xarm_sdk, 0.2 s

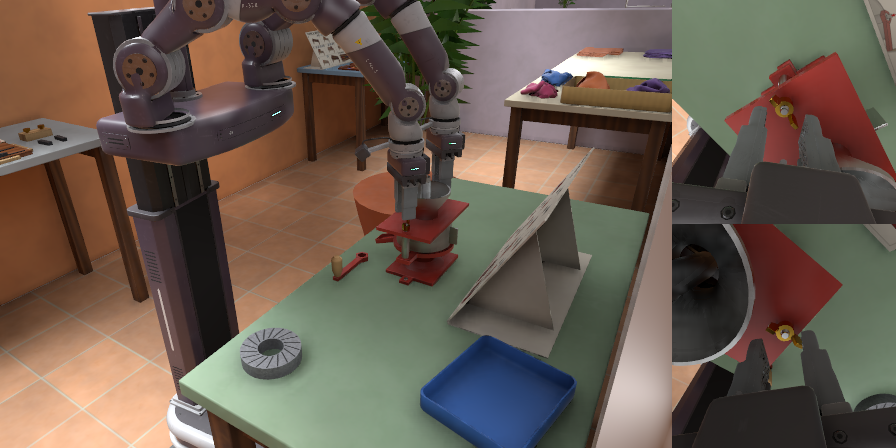R 489 19 183, 0 1 -100, 65 -76 0, 29. L 513 200 182, 0 0 -100, 64 -77 0, 29. Base. Camera 804 -874 622, -43 79 -44, 89 46 -4
right.set_servo_cartesian([489.3, 18.9, 183.0, -179.9, -0.4, 40.3])
right.set_gripper_position(267)
left.set_servo_cartesian([513.3, 200.5, 182.0, 179.9, 0.0, 39.7])
left.set_gripper_position(267)
base.move(0.0, 0.0, 0.0)

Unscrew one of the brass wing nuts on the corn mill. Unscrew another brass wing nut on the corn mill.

right.set_servo_cartesian([491.3, 19.3, 181.7, -179.7, -0.2, 10.3])
left.set_servo_cartesian([515.3, 200.9, 181.6, 179.8, 0.0, 9.3])
base.move(0.1, -0.1, 0.0)
